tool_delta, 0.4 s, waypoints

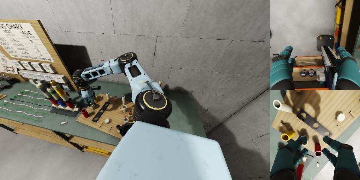R -316 518 431, 1 100 -1, 31 -1 -95, 40, tips 18 -28 131, 19 28 131, -19 28 131, -19 -28 131. L -300 266 -270, 0 100 0, 27 0 96, 112, tips 19 66 131, 19 -66 131, -19 -66 131, -19 66 131. Base. Head -74 43. Camera 662, 0 68 73, 100 0 0

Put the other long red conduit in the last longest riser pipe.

R419514528500499500499t500500500i500500500m500500500r500500500 L500500500500500500500 B501500500 E501500
